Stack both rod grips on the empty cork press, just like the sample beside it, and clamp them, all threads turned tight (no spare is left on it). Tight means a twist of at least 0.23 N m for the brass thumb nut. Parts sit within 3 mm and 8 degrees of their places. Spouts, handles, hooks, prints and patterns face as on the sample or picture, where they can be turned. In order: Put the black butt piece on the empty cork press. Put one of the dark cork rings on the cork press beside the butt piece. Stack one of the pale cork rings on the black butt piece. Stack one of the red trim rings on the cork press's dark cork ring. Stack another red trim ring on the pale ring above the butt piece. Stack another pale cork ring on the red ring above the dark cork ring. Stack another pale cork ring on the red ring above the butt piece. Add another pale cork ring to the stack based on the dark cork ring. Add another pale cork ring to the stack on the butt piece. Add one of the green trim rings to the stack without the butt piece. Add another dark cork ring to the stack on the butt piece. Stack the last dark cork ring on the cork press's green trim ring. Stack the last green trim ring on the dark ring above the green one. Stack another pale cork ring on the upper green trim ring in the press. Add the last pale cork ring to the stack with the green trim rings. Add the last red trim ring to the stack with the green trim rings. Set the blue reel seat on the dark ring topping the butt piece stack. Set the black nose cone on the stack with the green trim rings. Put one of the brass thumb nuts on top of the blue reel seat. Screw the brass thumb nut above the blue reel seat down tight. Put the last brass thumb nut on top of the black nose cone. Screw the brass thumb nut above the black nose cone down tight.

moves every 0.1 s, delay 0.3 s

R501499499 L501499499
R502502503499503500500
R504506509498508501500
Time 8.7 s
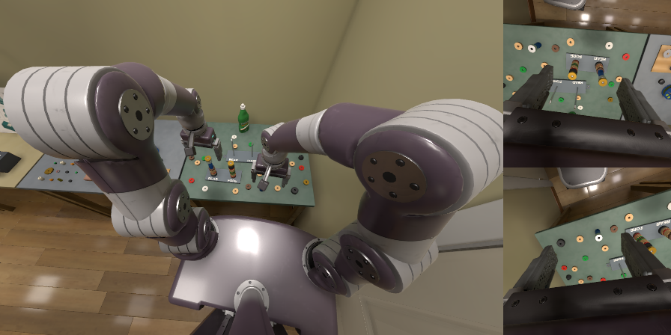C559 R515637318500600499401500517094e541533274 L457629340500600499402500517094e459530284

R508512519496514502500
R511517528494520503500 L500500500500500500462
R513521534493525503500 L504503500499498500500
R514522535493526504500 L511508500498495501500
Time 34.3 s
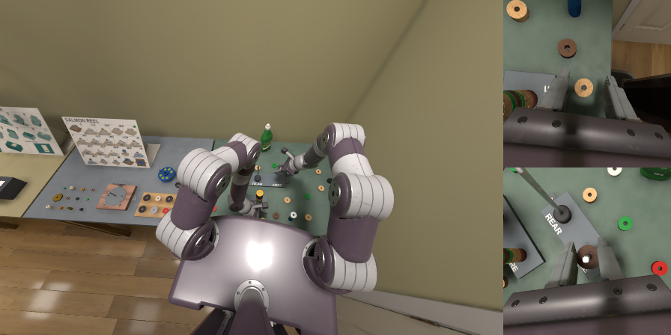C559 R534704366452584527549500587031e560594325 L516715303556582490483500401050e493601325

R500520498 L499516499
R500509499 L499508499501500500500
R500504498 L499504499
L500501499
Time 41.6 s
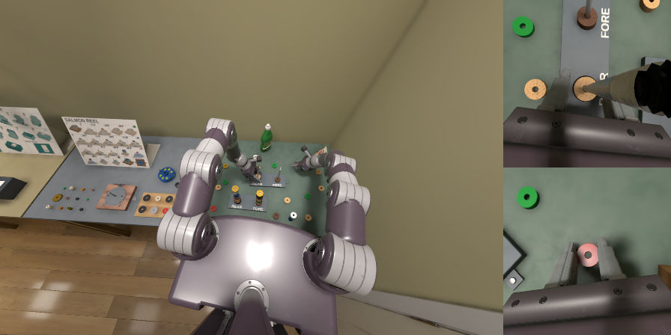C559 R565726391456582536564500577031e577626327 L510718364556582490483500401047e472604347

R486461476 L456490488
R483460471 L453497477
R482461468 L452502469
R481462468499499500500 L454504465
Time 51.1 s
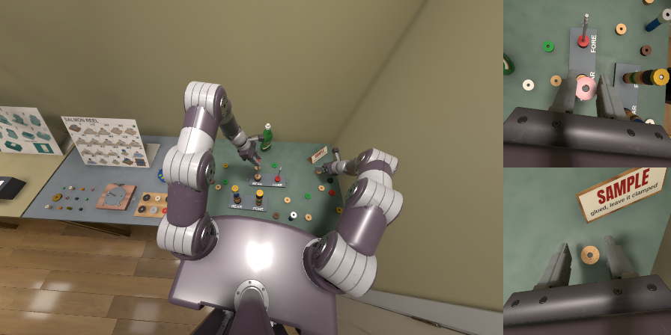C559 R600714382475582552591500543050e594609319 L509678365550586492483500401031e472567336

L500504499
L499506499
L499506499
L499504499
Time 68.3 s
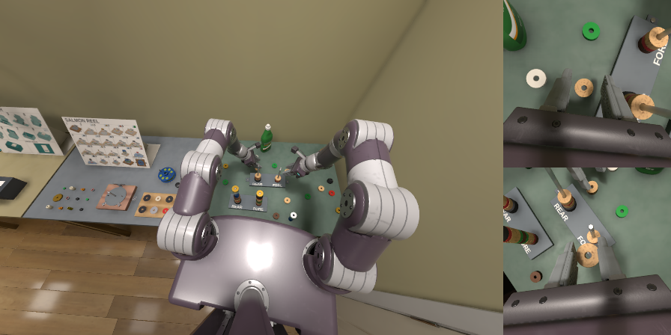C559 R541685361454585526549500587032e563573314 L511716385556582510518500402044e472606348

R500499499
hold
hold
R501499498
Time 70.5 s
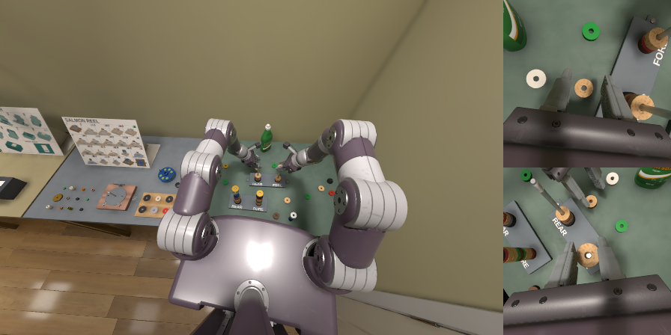C559 R535688365454585526549500587032e559578317 L511716385556582510518500402044e472606348

R499504499
R499509499
R499516499
R500523499
R501529498502500502500
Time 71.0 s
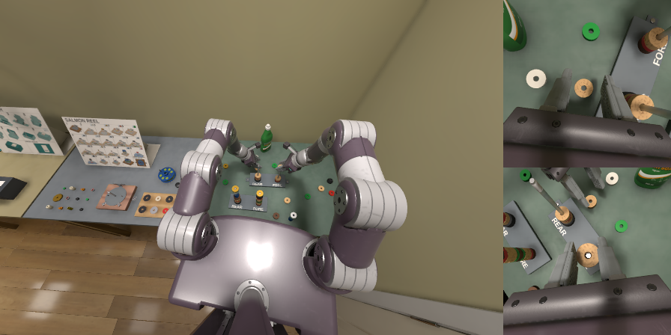C559 R534690365454585526549500587032e559579318 L511716385556582510518500402044e472606348

R501533498503500504500 L500501499
R501534498 L500514498
R501533498 L500526498
R500526498 L500525498
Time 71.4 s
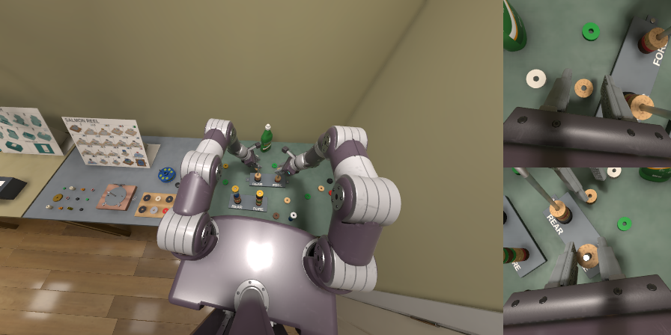C559 R535700365452583527549500587031e560591321 L511716385556582510518500402044e472606348

R500517498500501500500 L500516499
R500508498 L500508499
R501504498 L500504498
hold
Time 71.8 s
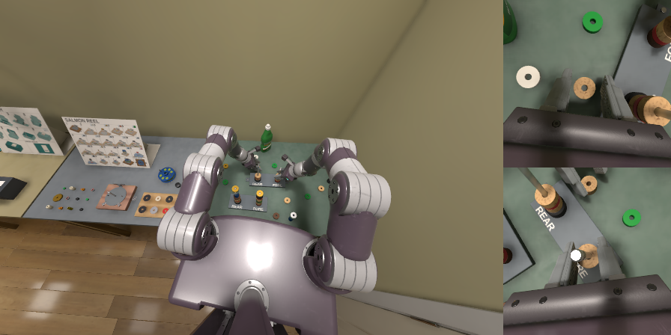C559 R535713365450582528549500587031e561602322 L511725385556582510518500402044e472616347

hold
hold
R500499498500500500516 L500499499500500500485
hold
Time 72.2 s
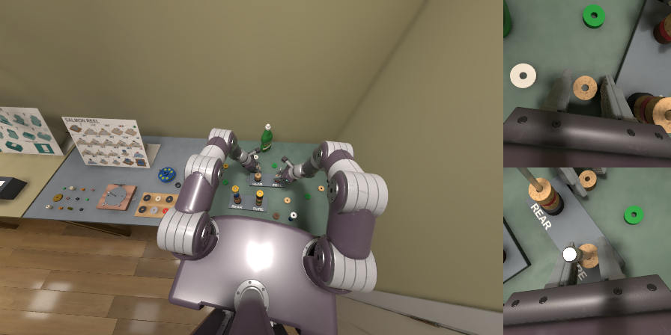C559 R535715365450582528550500587031e561603322 L511727385556582510518500402044e472617347

R500499499
hold
R503497497 L500493500
R510493493 L500484500500500500497
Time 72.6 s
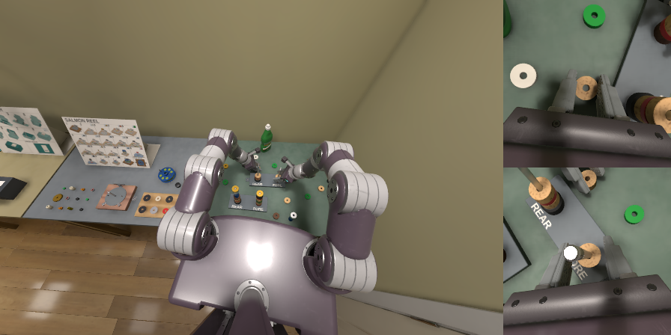C559 R535715365450582528550500587047e561603322 L511727385556582510518500402031e472617347

R519488488 L501473507
R527485483500500500503 L502465519
R535490478 L503459528
R541499475 L503456531
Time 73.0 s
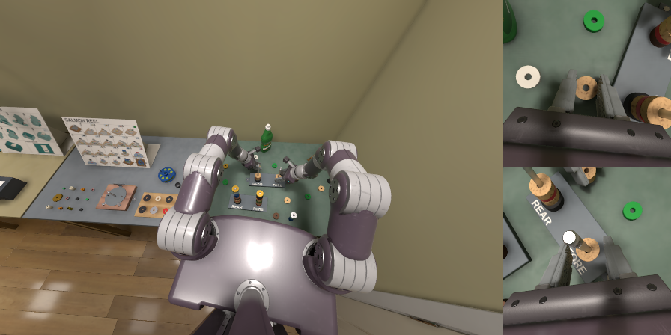C559 R539712362450582529550500587047e564600320 L511721386556582510518500402031e472612348

R543507473 L502453528500500501500
R543510473 L502450521
R543511473 L502446510500500501500
R543510473 L501446497
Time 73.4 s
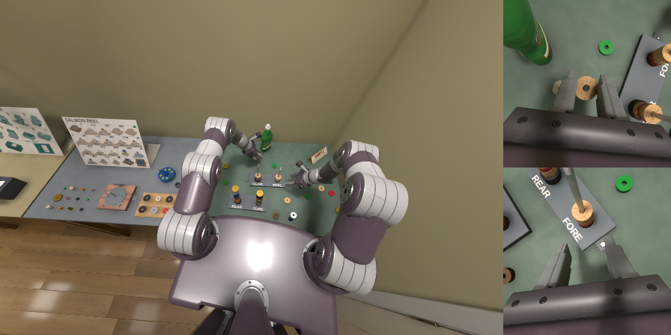C559 R557712352450582529550500587050e576598316 L512700400556582510518500402031e471602348

R537508477 L498451481500500501500
R527506482 L494461466499501501500
R516504489 L491474456499501501500
R507502495 L488490449499500501500
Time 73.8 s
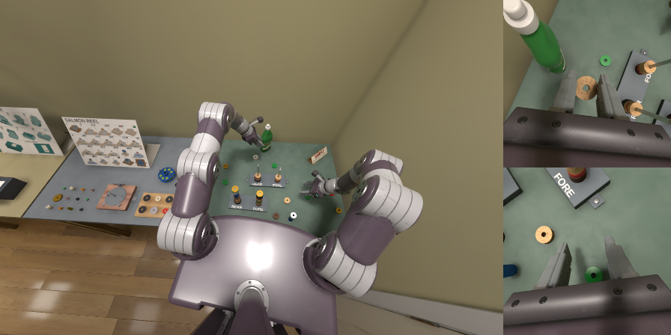C559 R572715343449581529550500587050e590601310 L512681399555583511519501402031e471583345

L486501446499500501500
R499499499 L486507445499501501500
L487508451499501501500
L490506463
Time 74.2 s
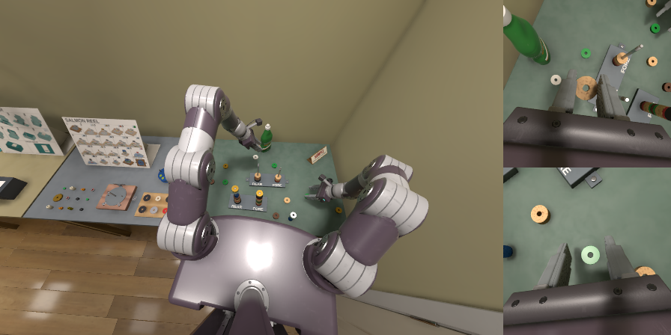C559 R577716341450582528550500587050e594603308 L508675380553584511519501402031e470568337

L494504477
L497503489
hold
hold
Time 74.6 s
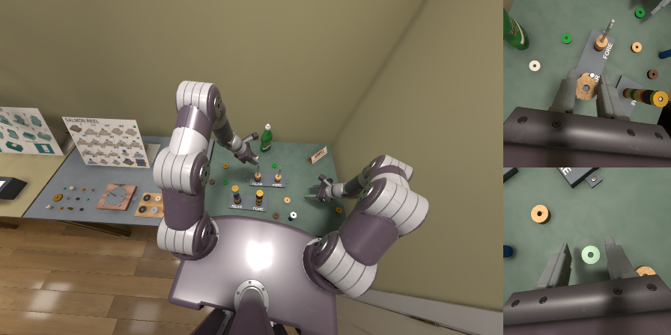C559 R577716341450582528550500587050e594603308 L504677365553584510518500402031e469564333

hold
L499499498
R499499499
hold
R499499500
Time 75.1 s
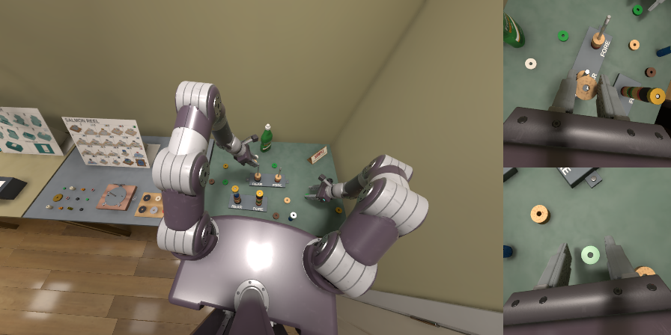C559 R577716341450582528550500587050e594603308 L504678364553584509518500402031e468564332

hold
hold
R499499499
L500499499
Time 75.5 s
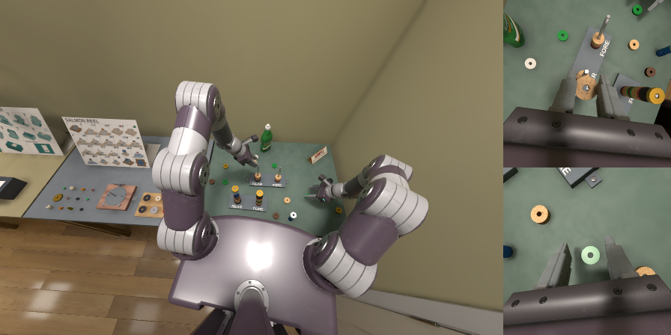C559 R576716341450582528550500587050e594603308 L504678364553584509518500402031e468564332

L505500500
L511501501
L514501502
L513501502
L508502500
L504503500
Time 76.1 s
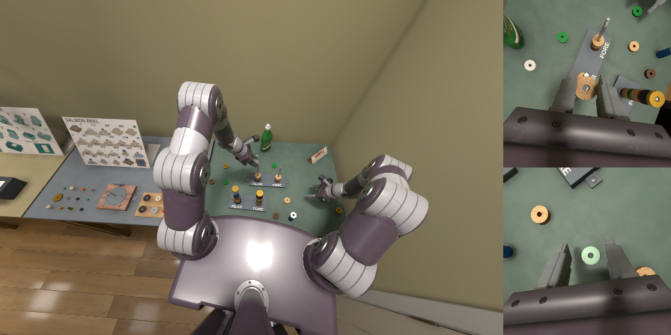C559 R576716341450582528550500587050e594603308 L507678365553584509518500402031e471565333

L501504499
L499504499
L499505499
L499506499
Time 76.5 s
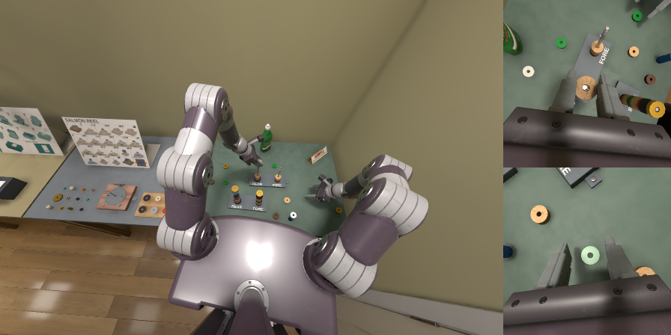C559 R576716341450582528550500587050e593602308 L511679366553585509518500402031e473567333

hold
hold
hold
L500504499
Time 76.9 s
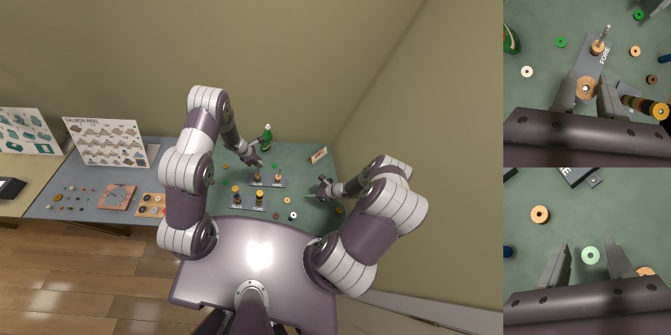C559 R576716341450582528550500587050e593602308 L511682365553584509518500402031e473569334

L500510499
L500518499
L500525499
L499531499501500497500
